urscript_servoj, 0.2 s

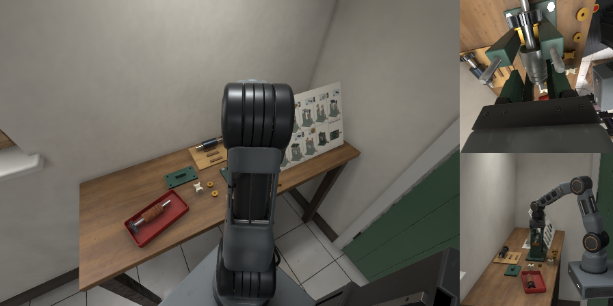R joints 48 15 110 0 54 60, 337 -306 915, 0 0 -100, -95 31 0, 53. Torso joints 414. Base. Head -45 46. Camera -3 109 1443, 49 -49 -72, -71 -70 0
servoj([0.8331, 0.2689, 1.9255, -0.0052, 0.9473, 1.0553])
rq_move(112)
set_torso([0.414])
set_base([0.000, 0.000, 0.0000])
set_head([-0.7897, 0.8006])

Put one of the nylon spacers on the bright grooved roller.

servoj([0.8332, 0.2243, 1.8837, -0.0049, 1.0353, 1.0548])
set_base([0.000, 0.000, -0.0002])
